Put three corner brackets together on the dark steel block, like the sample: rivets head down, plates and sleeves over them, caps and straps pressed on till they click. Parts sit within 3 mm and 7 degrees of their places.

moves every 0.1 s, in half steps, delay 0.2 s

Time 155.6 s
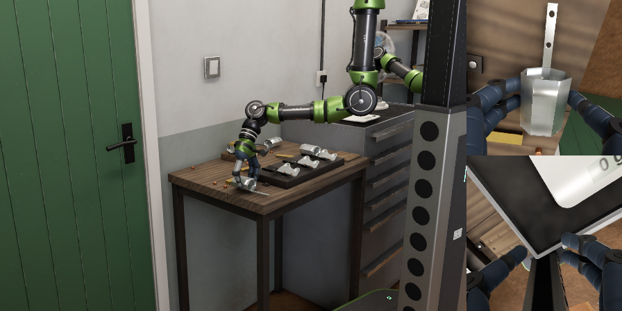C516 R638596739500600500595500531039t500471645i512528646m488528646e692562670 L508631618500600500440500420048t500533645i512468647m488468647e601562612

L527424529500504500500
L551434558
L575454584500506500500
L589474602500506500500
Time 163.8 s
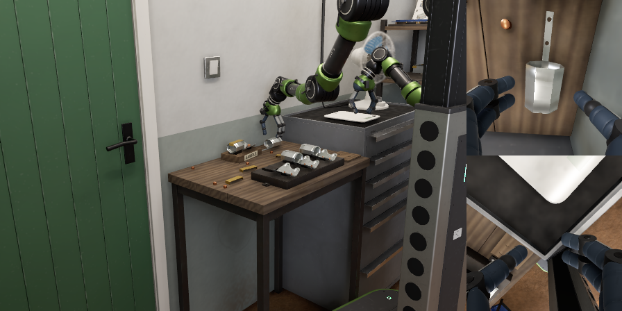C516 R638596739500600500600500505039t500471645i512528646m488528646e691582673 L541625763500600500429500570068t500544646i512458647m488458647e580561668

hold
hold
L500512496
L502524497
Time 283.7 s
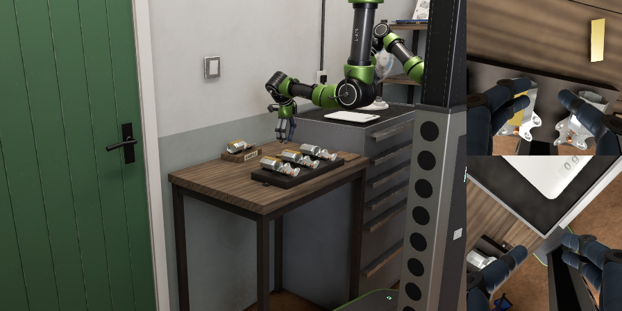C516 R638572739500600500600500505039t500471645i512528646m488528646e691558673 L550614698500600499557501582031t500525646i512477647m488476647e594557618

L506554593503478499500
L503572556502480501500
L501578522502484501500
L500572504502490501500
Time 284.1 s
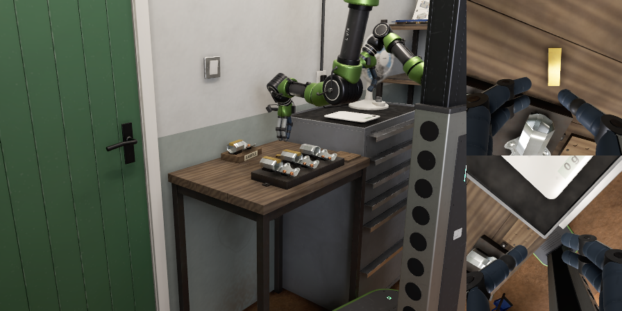C516 R638572739500600500600500505039t500471645i512528646m488528646e691558673 L552620718500600499545501589031t500525646i512477647m488476647e588555630

L499554497502494501500
L500530496
hold
hold
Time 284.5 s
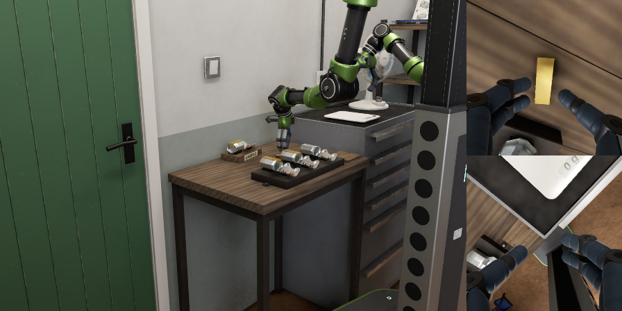C516 R638572739500600500600500505039t500471645i512528646m488528646e691558673 L551632720500600500540501592031t500525646i512477647m488476647e587555631

hold
hold
L499510497
L498522499501498498500
L498528499
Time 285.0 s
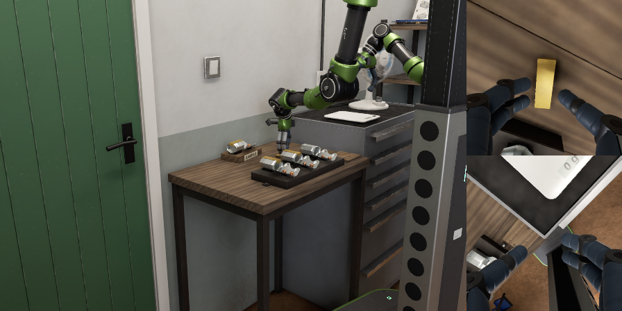C516 R638572739500600500600500505039t500471645i512528646m488528646e691558673 L552633720500600500539500592031t500525646i512477647m488476647e587555631

L500528500
L501520498
L501514498
hold
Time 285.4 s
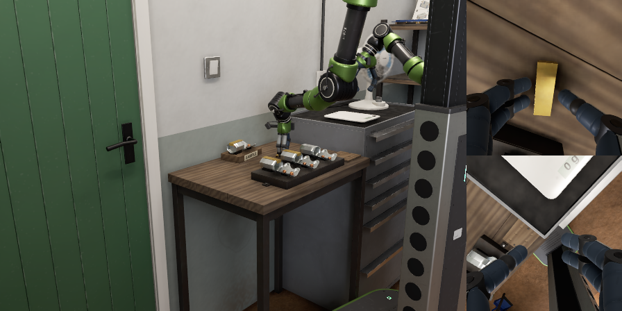C516 R638572739500600500600500505039t500471645i512528646m488528646e691558673 L551637720500600500538500592031t500525646i512477647m488476647e586555633

hold
hold
Li500499500
hold
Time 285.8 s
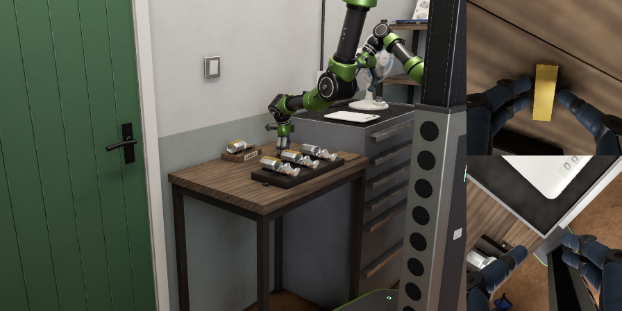C516 R638572739500600500600500505039t500471645i512528646m488528646e691558673 L551638720500600500538500592031t500525646i512477647m488476647e586554633

hold
Lt500495500i500505500m500505500
hold
Lt500494500i500505500m500505500
Lt500494500i500505500m500505500
L502502497t500494500i500505500m500505500
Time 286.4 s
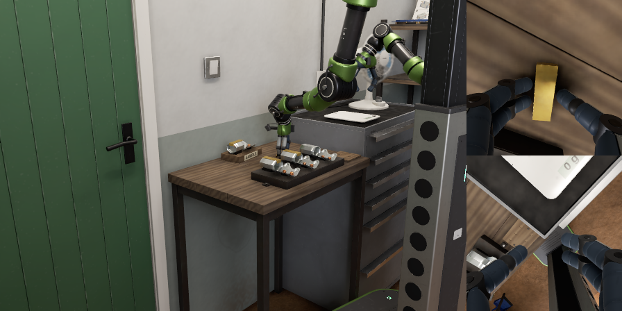C516 R638572739500600500600500505039t500471645i512528646m488528646e691558673 L551638720500600500538500592024t500521646i512480647m488480647e586554633

Lt500499500i500505500m500505500
Lt500496498i500502499m500502499
Lt500495497i500503498m500503498
Lt500494498
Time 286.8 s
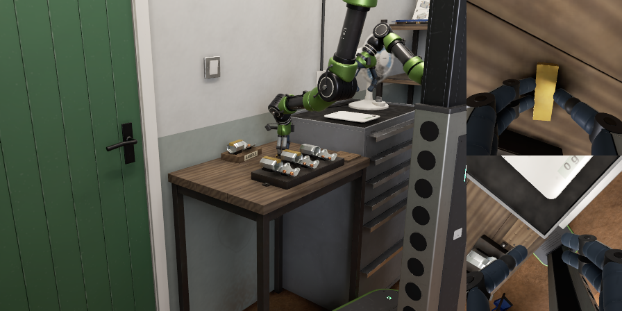C516 R638572739500600500600500505039t500471645i512528646m488528646e691558673 L551638720500600501538499592020t500520646i512483647m488483647e586555633

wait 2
L502498497
L502494497
L502488497
L501478498
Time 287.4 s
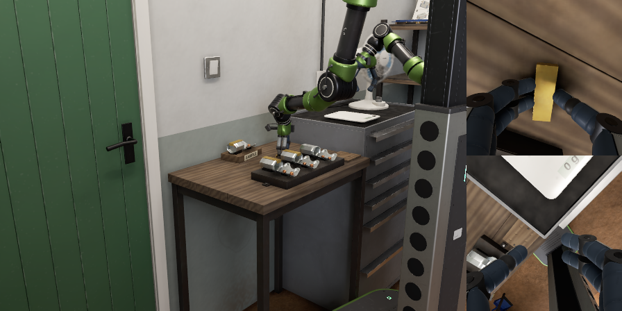C516 R638572739500600500600500505039t500471645i512528646m488528646e691558673 L551639720500600500538500592019t500518645i512482646m488482646e586555633

L500462500500504500500
L501444498500506500500
L501420498500512500500
L507402493500518500500
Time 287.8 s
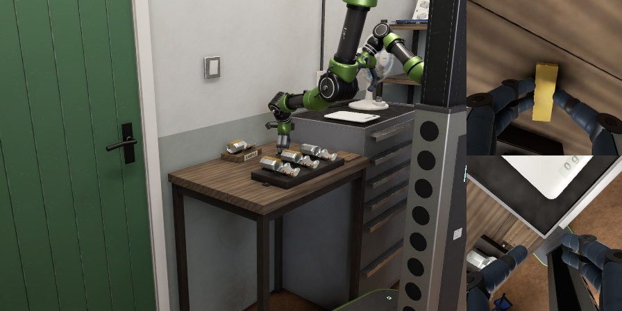C516 R638572739500600500600500505039t500471645i512528646m488528646e691558673 L551634720500600500540500592019t500518645i512482646m488482646e587555632

L529398473500526500500
L555406449500528500500
L581436430500530500500
L593464419500528500500
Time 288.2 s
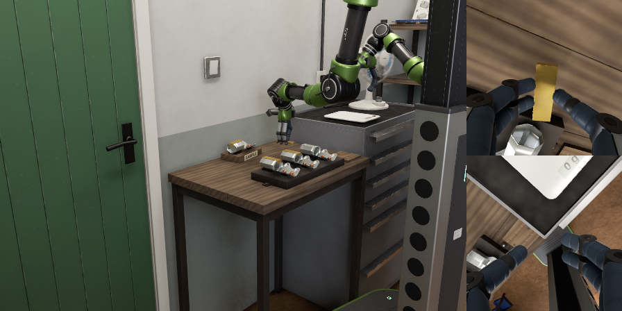C516 R638572739500600500600500505039t500471645i512528646m488528646e691558673 L554618718500600501550499587019t500518645i512482646m488482646e590556626

L592488420500526500500
L581502430498524499500
L559518450498518499500
L536530468498512499500
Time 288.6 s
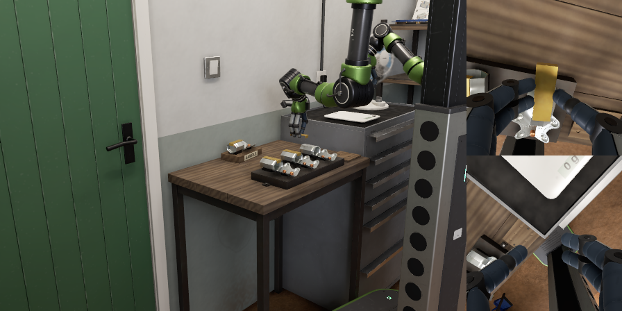C516 R638572739500600500600500505039t500471645i512528646m488528646e691558673 L569612705500600501563499578019t500518645i512482646m488482646e599558612

L517526484
L507516493
hold
hold
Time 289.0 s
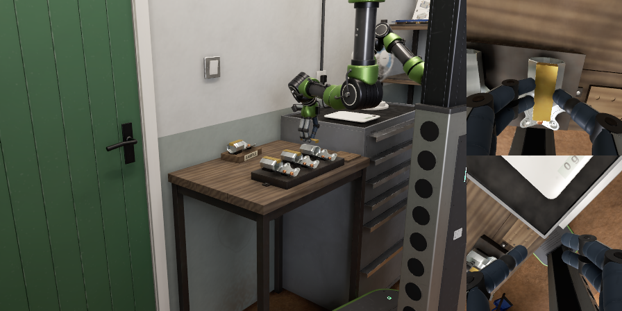C516 R638572739500600500600500505039t500471645i512528646m488528646e691558673 L575616700500600500568500573019t500518645i512482646m488482646e600558609

hold
L501498498
L500502500
L502508501
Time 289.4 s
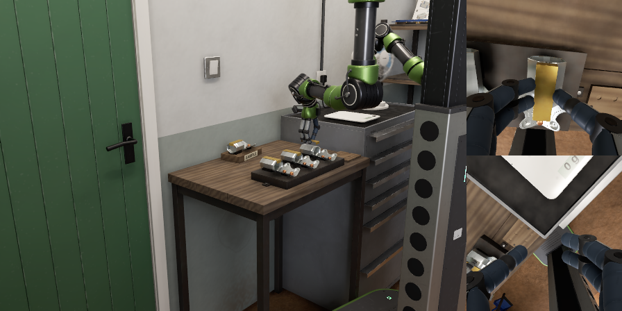C516 R638572739500600500600500505039t500471645i512528646m488528646e691558673 L575617699500600500568500573019t500518645i512482646m488482646e601558609

L502514501
L502516501
L500514500
L501510498
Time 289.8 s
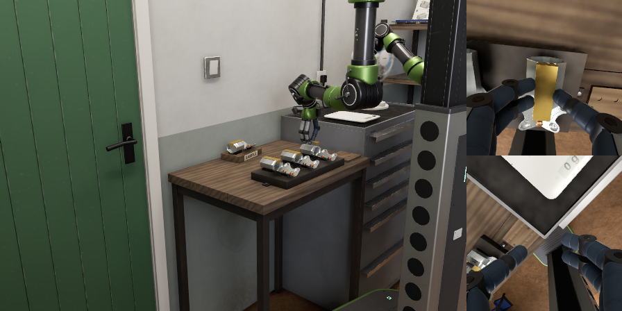C516 R638572739500600500600500505039t500471645i512528646m488528646e691558673 L575618700500600500568500573019t500518645i512482646m488482646e600558609

L501508498
hold
hold
hold
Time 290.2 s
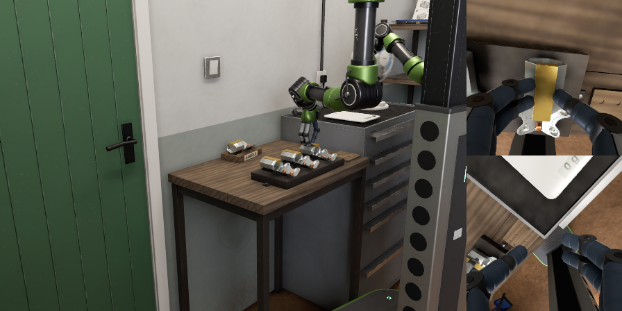C516 R638572739500600500600500505039t500471645i512528646m488528646e691558673 L575621700500600500568500573019t500518645i512482646m488482646e600558609

Lt500497499i500503499m500503499
Lt500499500i500501500m500501500
Lt500501500i500499500m500499500
Lt500502500i500498500m500498500
Lt500503500i500496500m500496500
Lt500504500i500495500m500495500
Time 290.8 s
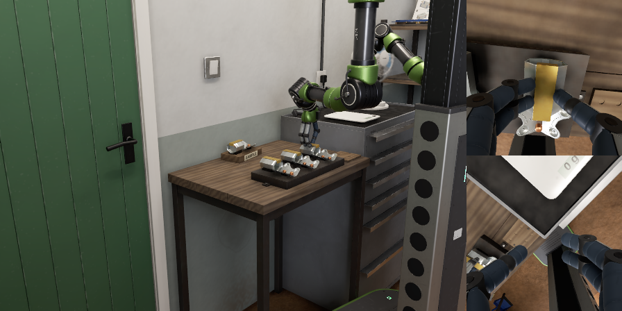C516 R638572739500600500600500505039t500471645i512528646m488528646e691558673 L575621700500600500568500573021t500520646i512481647m488481647e600558609

Lt500504500i500497500m500497500
Li500498500m500498500
hold
Lt500501500
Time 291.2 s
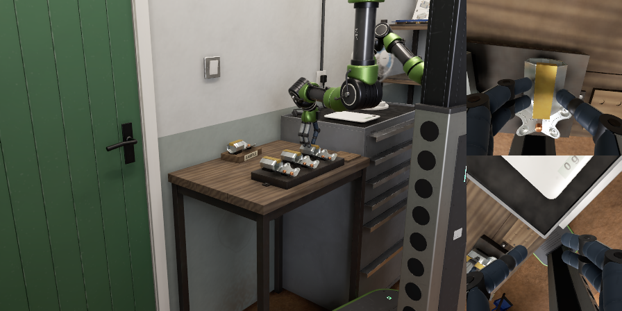C516 R638572739500600500600500505039t500471645i512528646m488528646e691558673 L575621700500600500568500573030t500524646i512477647m488477647e600558609

hold
L501496498
L501494498
L501490498
L501486498
L501484498
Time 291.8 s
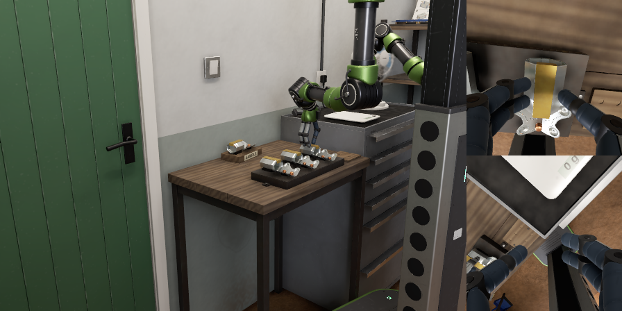C516 R638572739500600500600500505039t500471645i512528646m488528646e691558673 L575620700500600500568500573031t500525646i512477647m488476647e600558609

L501484498
hold
hold
hold
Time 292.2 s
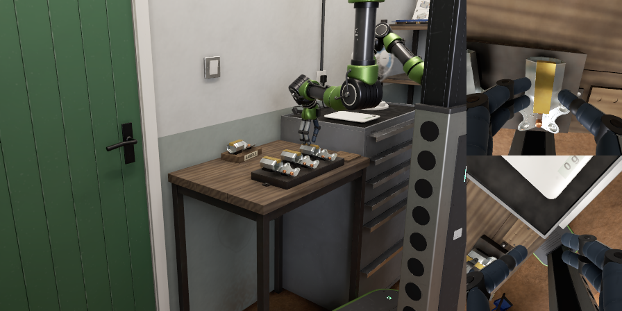C516 R638572739500600500600500505039t500471645i512528646m488528646e691558673 L575617700500600500568500573031t500525646i512477647m488476647e600558609

hold
L491498488
L483498475
L478502470
L480506471
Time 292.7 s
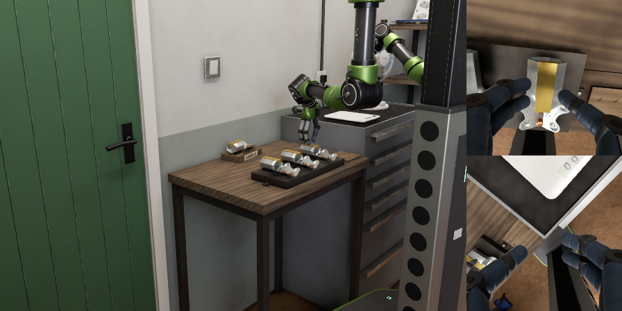C516 R638572739500600500600500505039t500471645i512528646m488528646e691558673 L574617698500600500568500573031t500525646i512477647m488476647e601558608

L488510481
L495514490
L499520497
L501524498
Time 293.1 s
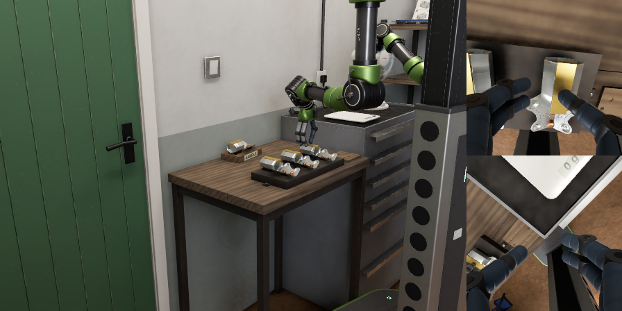C516 R638572739500600500600500505039t500471645i512528646m488528646e691558673 L571619695500600500568500573031t500525646i512477647m488476647e602557607

L499528497
L498530496t500502501
L496530495t500503502
Lt500504502
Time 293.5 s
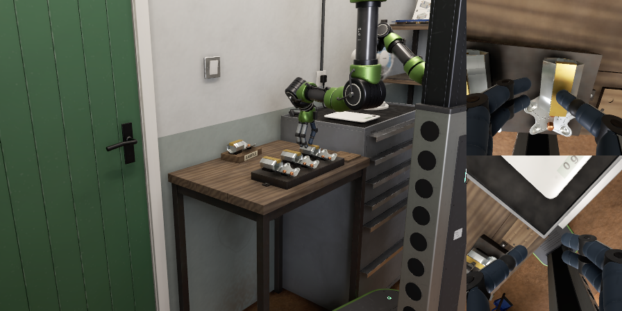C516 R639571739500600500600500505039t500471645i512528646m488528646e691557673 L572620695501600502568498573029t500522644i512477647m488476647e602557607

Lt500505503
Lt500506503
Lt500506504
Lt500507504
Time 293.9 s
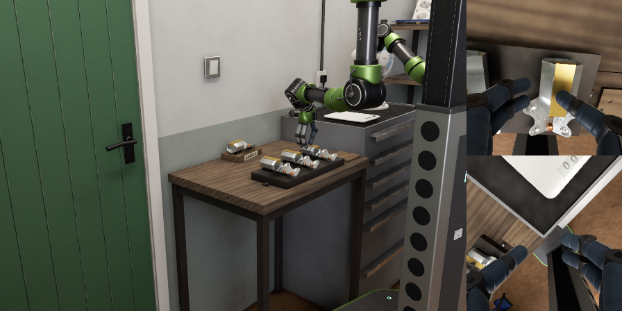C516 R639572739500600500600500505039t500471645i512528646m488528646e691558673 L572620695502600503569497573029t500522643i512477647m488476647e602557607

L497516493
L497498493t500508504
L499486494t500508504
L499480497
L503474499
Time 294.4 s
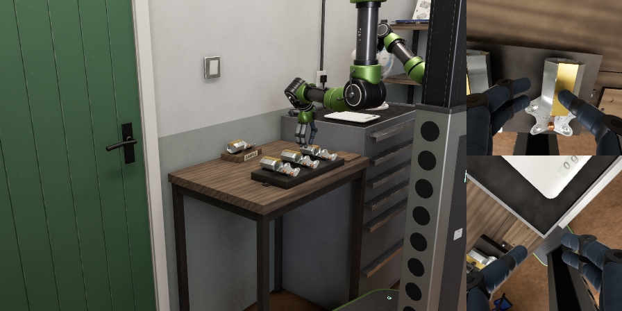C516 R638572739500600500600500505039t500471645i512528646m488528646e691558673 L571619695501600501568498573034t500527647i512477647m488476647e602558607

L503466499t500497499
L502470497t500495498
L502482497
Lt500497498
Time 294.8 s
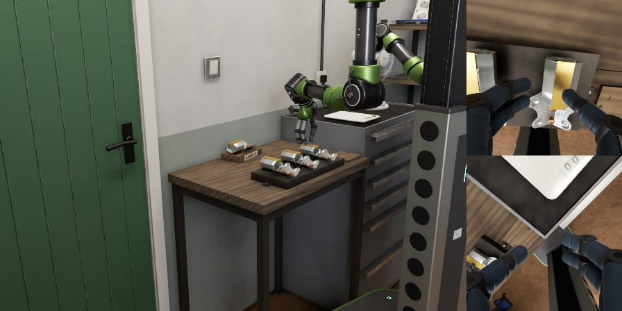C516 R638571739500600500600500505039t500471645i512528646m488528646e691558673 L571614695500600500568500573034t500528647i512477647m488476647e602557607

hold
hold
hold
L501476498t500504500i500495500m500496500
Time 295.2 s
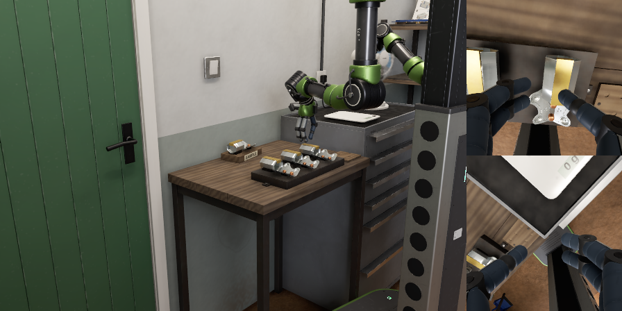C516 R638572739500600500600500505039t500471645i512528646m488528646e691558673 L571614695500600500568500573031t500525645i512477647m488476647e602557607

L501452498t500513500i500487500m500487500
L501432498t500517500i500483500m500483500
L501426498t500513500
L501430498
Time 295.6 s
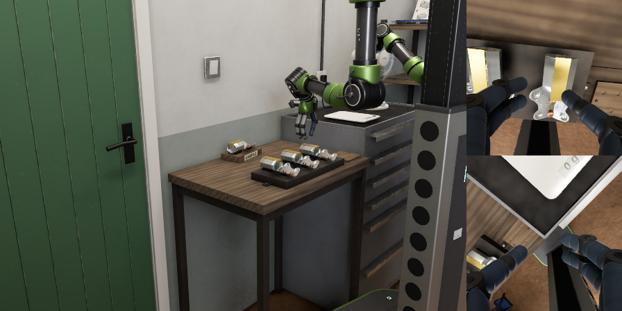C516 R638571739500600500600500505039t500471645i512528646m488528646e691558673 L571607695500600500568500573051t500535645i512467647m488467647e602557607

L501440498
L501460498
hold
hold
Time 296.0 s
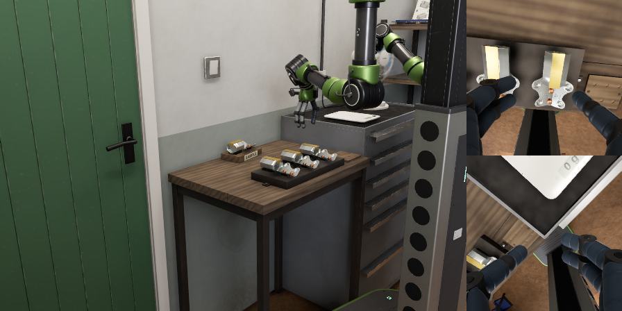C516 R638572739500600500600500505039t500471645i512528646m488528646e691558673 L571597695500600500568500573065t500542645i512459647m488459647e601558608

hold
hold
hold
hold
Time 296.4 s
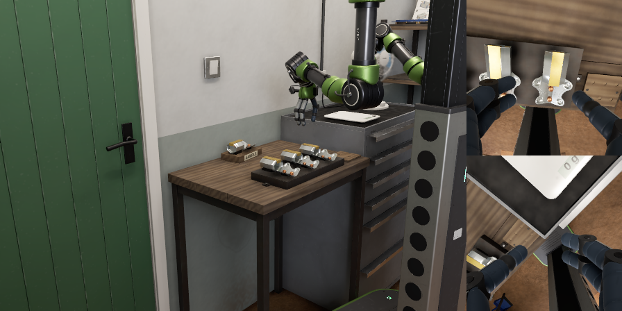C516 R638572739500600500600500505039t500471645i512528646m488528646e691558673 L571596695500600500568500573065t500542645i512459647m488459647e601558608

hold
hold
hold
hold
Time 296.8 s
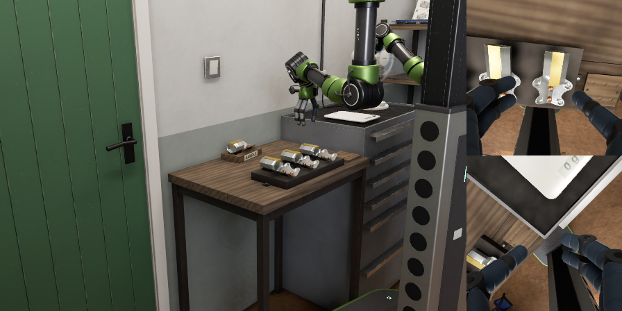C516 R638572739500600500600500505039t500471645i512528646m488528646e691558673 L571596695500600500568500573065t500542645i512459647m488459647e601558608

hold
hold
hold
hold
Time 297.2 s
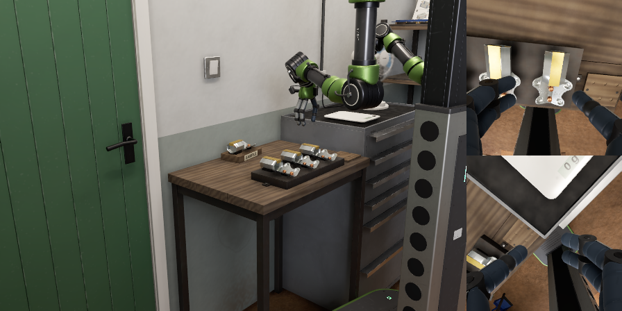C516 R638572739500600500600500505039t500471645i512528646m488528646e691558673 L571596695500600500568500573065t500542645i512459647m488459647e601558608

done
